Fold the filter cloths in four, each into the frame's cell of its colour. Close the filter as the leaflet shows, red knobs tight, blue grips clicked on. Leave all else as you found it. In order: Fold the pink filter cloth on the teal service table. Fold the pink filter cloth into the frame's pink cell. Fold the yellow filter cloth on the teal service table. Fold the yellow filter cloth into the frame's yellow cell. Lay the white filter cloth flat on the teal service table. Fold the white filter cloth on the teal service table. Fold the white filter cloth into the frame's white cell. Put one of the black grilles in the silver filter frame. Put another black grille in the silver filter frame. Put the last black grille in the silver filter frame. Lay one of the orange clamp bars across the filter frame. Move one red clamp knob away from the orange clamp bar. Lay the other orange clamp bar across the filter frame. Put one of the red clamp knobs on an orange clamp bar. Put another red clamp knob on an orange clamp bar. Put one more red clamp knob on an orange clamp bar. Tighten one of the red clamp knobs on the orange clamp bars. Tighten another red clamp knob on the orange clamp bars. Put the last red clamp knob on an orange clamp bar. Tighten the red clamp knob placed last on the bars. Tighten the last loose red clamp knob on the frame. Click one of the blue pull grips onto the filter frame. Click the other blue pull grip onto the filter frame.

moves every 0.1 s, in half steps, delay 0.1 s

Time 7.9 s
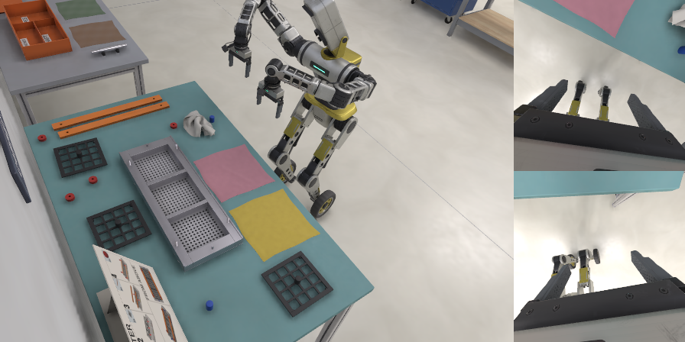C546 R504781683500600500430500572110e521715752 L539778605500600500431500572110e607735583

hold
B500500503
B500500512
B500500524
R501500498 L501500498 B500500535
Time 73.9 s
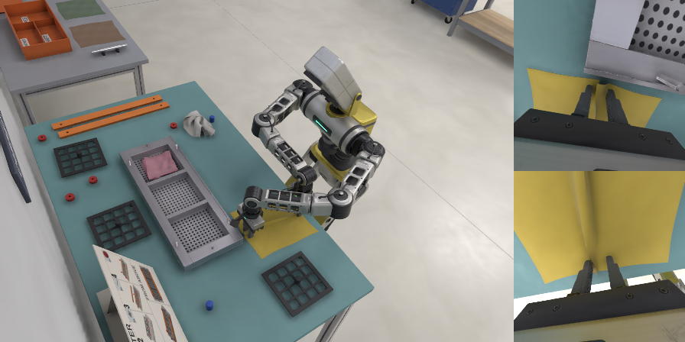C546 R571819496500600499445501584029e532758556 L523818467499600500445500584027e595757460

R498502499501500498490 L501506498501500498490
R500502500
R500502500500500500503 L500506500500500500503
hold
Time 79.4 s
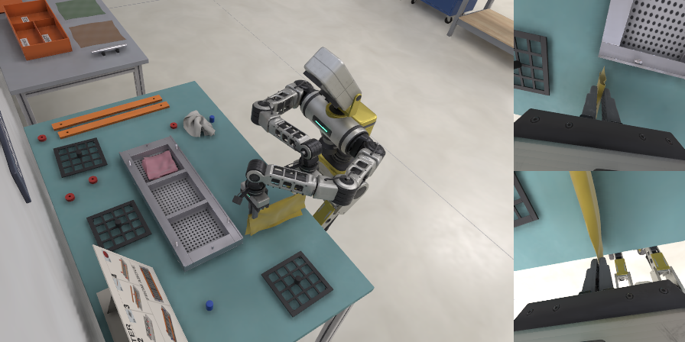C546 R572790498506599491446511583002e526746561 L525790468506599491445511583010e592742465

R487518520490500493500 L486520522492500495500
R486522522490500493500 L487520520492500495500
R486522522490500493500 L487520520490500493500
R487522520493500493500 L487520520490500493500
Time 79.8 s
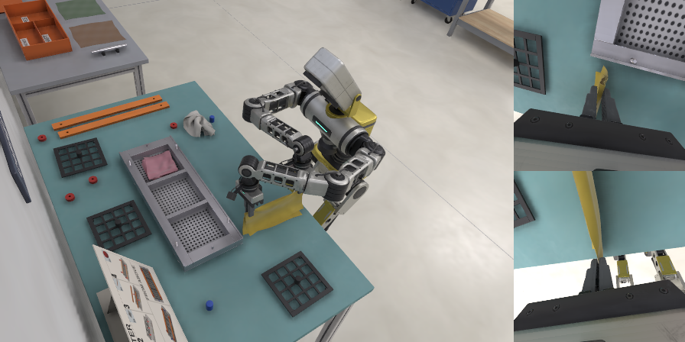C546 R569794502511598483446520582002e518750568 L522794472511598484446519582010e586743469

R487520520493500493500 L487522520492500495500
R487522520492500495500 L485524519492500495500
R487522520492500495500 L487522520492500495500
R485522519492500495500 L487522520492500495500
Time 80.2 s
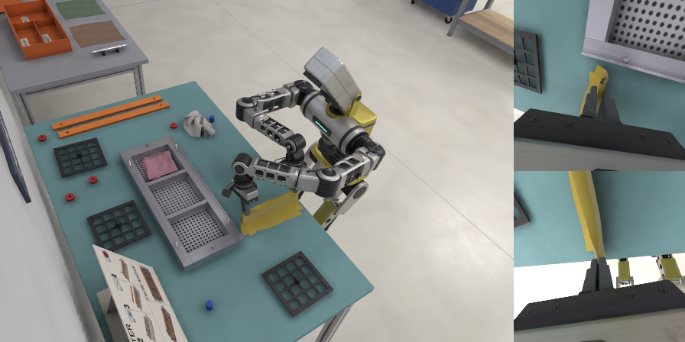C546 R566799507515596477447527581002e512755576 L519799477515596477447527580010e580745474

R488522518490500493500 L487522520492500495500
R488522518492500495500 L487522520492500495500
R487522520493500496500 L487520520492502495500
R487522520493500496500 L487522520493500496500
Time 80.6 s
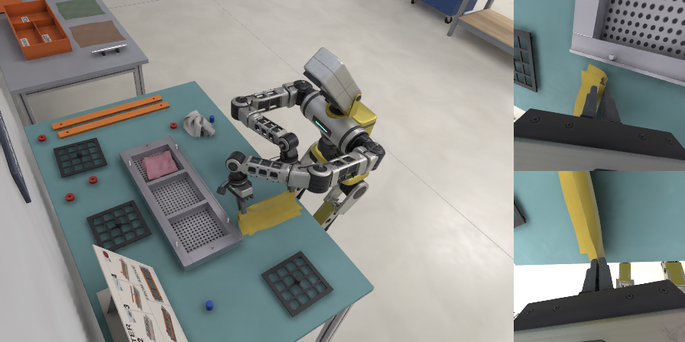C546 R564803511519594471449535579002e508760583 L516804481519594471448534578010e575747481

R486522522493500496500 L487522520493500496500
R486522522493500496500 L487522520492500497500
R487522520493500496500 L486522522494500498500
R487522520493500496500 L486522522495500497500
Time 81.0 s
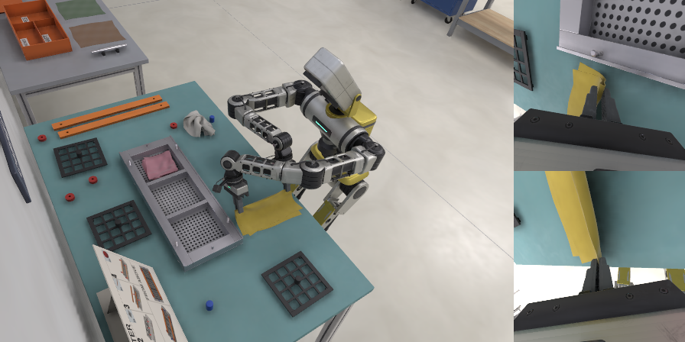C546 R561808515522592466450540577002e505765592 L513808485522592466449540576010e570751487

R487522520495500497500 L487522520493500496500
R487522520495500497500 L487522520493502496500
R488522518493500496500 L488522518495502497500
R490516515 L489516514495500497500
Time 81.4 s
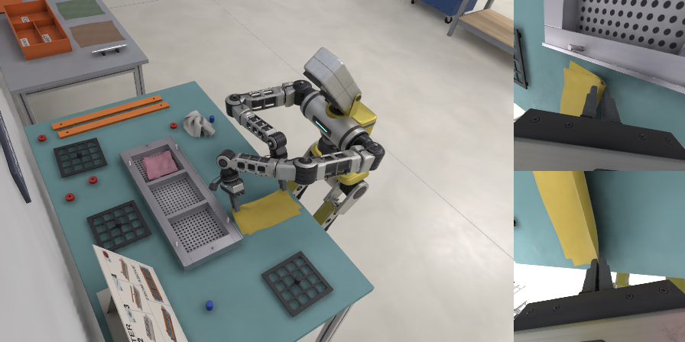C546 R558813520524589462451545575002e503770600 L510813490525589462451545575010e566755495

R493510510497500498500 L492510509
R497506505 L497506505
hold
hold
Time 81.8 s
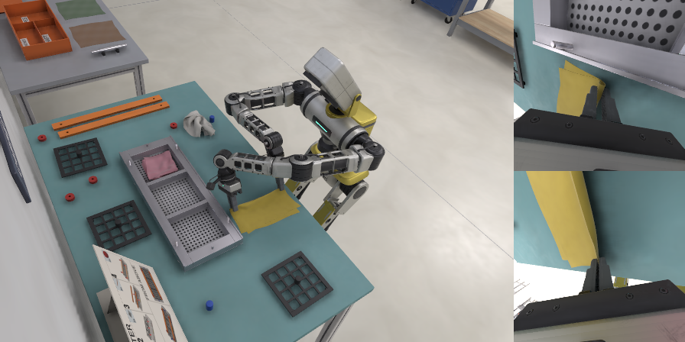C546 R557815522526588460452547574002e502771603 L509815492526588461452547574010e565756498

hold
R499498502502500501510 L499500502500500500510
R499498502502500501514 L498500503502500501500
R499500502
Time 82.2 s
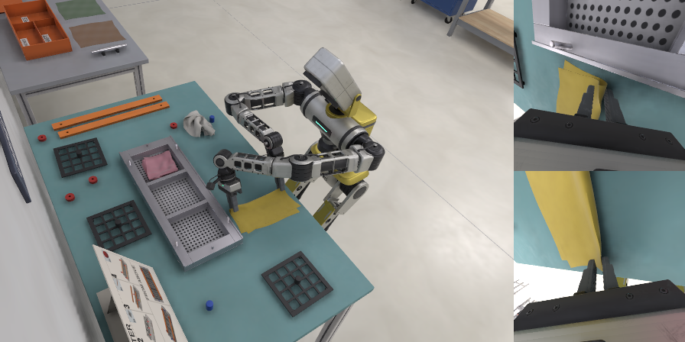C546 R556815522525589461452546574016e502771603 L509815492525589461452546574020e565756498

R498500503502500501511 L498498503503500502511
R492496512507500504500 L493496510507500504500
R489492517510500507500 L489492517508500505500
R489488517512500508500 L489488517510500507500
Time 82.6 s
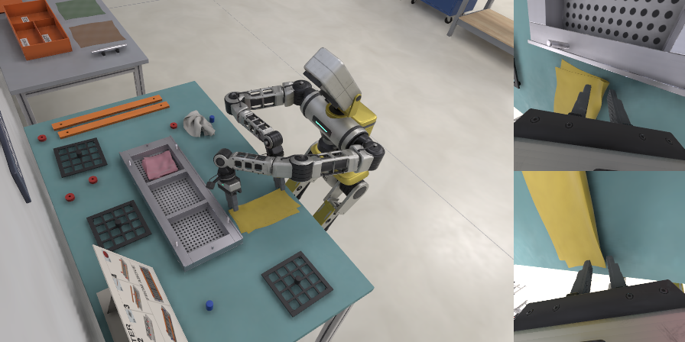C546 R555814524523591465450542576027e502769603 L508815494523591465450542576031e565755498

R490486515512500508500 L490486515512500508500
R492484512512500508500 L493484510512500508500
R495480508512500508503e500470486 L493480510512500508503
R494476506512500508500e502468482 L495476508513500509500
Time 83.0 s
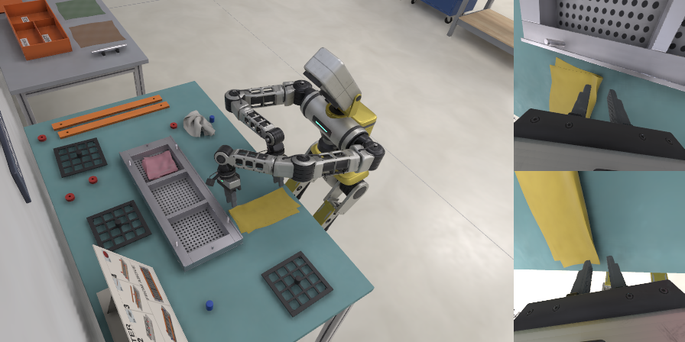C546 R553810527518595473448533579030e502764600 L506811497518595473448532579031e566753495

R496476507512498508500e504466479 L498474503512500508504
R494478506510492507500e504474483 L508474488510500507500
R491480506507484507504 L517474473508500505500
R491476506506476509500 L525466457510500507500
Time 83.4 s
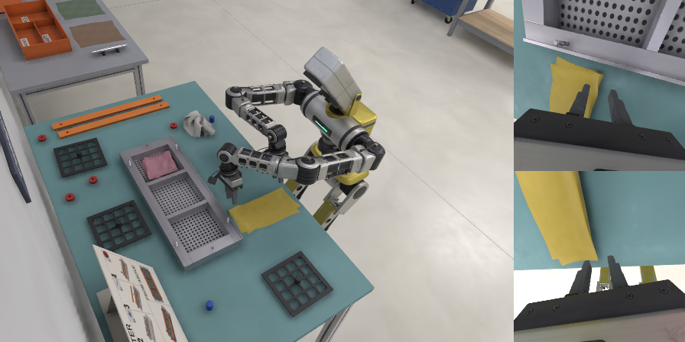C546 R552805528514597481442524578034e502758597 L507805495512597480447523581035e570749487

R488474507510470511504 L535462449510500507500
R488472504510466511500 L537460446512500508503
R487474501510466511500 L537462446513500506500
R487478501510468511500 L535468446513500506500
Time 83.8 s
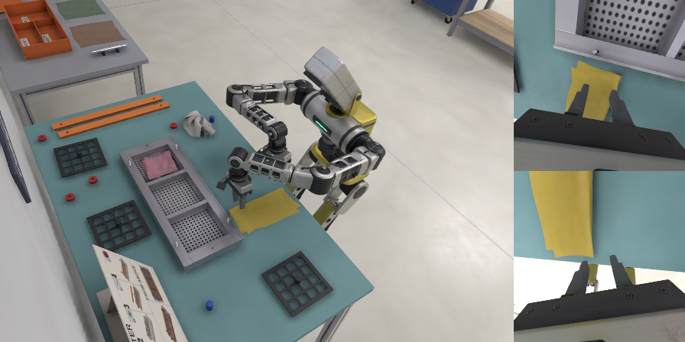C546 R549800529510599490423514563038e504753594 L515797483507599489446513583038e581745473

R485480497510468511506 L534470448512498508500
R486484496510468511500 L535478449512498508500
R484490495509468513503 L535484449510500507503
R485496493506466509500 L535492449509500504500
